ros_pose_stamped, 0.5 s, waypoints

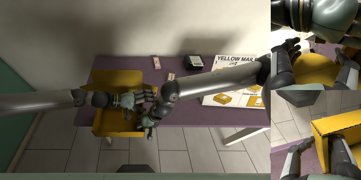R 374 -46 26, 5 25 -97, 9 96 26, 4, tips 0 -10 143, 23 10 144, 0 11 146, -23 13 147. L 440 -66 154, 11 -94 -33, -4 33 -94, 98, tips 0 64 143, 23 -52 147, 0 -52 146, -23 -52 147. Base. Head 0 52. Camera 130 -1 659, 61 0 -79, 0 -100 0
right_pose: {position: {x: 0.3737, y: -0.0456, z: 0.0259}, orientation: {x: 0.050, y: 0.990, z: 0.128, w: 0.021}}
right_gripper: {position: 0.0036}
right_thumb: {thumb_x: 0.0000, thumb_y: -0.0101, thumb_z: 0.1428}
right_index: {index_x: 0.0230, index_y: 0.0096, index_z: 0.1445}
right_middle: {middle_x: 0.0000, middle_y: 0.0112, middle_z: 0.1458}
right_ring: {ring_x: -0.0230, ring_y: 0.0133, ring_z: 0.1466}
left_pose: {position: {x: 0.4400, y: -0.0661, z: 0.1538}, orientation: {x: -0.047, y: 0.814, z: -0.577, w: 0.035}}
left_gripper: {position: 0.0977}
left_thumb: {thumb_x: 0.0000, thumb_y: 0.0638, thumb_z: 0.1426}
left_index: {index_x: 0.0230, index_y: -0.0516, index_z: 0.1468}
left_middle: {middle_x: 0.0000, middle_y: -0.0516, middle_z: 0.1464}
left_ring: {ring_x: -0.0230, ring_y: -0.0518, ring_z: 0.1465}
base: {forward: 0.0000, left: 0.0000, turn_left: 0.000}
head: {pan: 0.000, tilt: 0.909}

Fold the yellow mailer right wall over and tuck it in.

right_pose: {position: {x: 0.3739, y: -0.0469, z: 0.0273}, orientation: {x: 0.051, y: 0.990, z: 0.128, w: 0.023}}
right_gripper: {position: 0.0000}
right_thumb: {thumb_x: 0.0000, thumb_y: 0.0058, thumb_z: 0.1358}
right_index: {index_x: 0.0230, index_y: -0.0003, index_z: 0.1396}
right_middle: {middle_x: 0.0000, middle_y: -0.0032, middle_z: 0.1391}
right_ring: {ring_x: -0.0230, ring_y: -0.0042, ring_z: 0.1384}
left_pose: {position: {x: 0.4288, y: 0.0351, z: 0.2001}, orientation: {x: -0.048, y: 0.815, z: -0.576, w: 0.035}}
left_gripper: {position: 0.0916}
left_thumb: {thumb_x: 0.0000, thumb_y: 0.0557, thumb_z: 0.1449}
left_index: {index_x: 0.0230, index_y: -0.0515, index_z: 0.1468}
left_middle: {middle_x: 0.0000, middle_y: -0.0512, middle_z: 0.1464}
left_ring: {ring_x: -0.0230, ring_y: -0.0516, ring_z: 0.1465}
base: {forward: -0.0001, left: -0.0001, turn_left: 0.000}
